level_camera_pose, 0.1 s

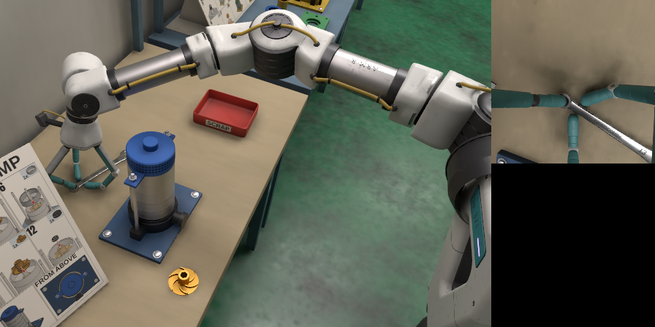R -280 811 660, -13 98 -16, 60 21 77, 22, tips 0 -17 167, 16 9 167, -15 9 167. Base. Camera 1573, 9 71 70, 99 -12 0
R430703415487598484560521577022t500500500i500500500m500500500 B500500500

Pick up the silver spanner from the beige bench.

R430703415487598484560521577020t500502501i497499500m502499500
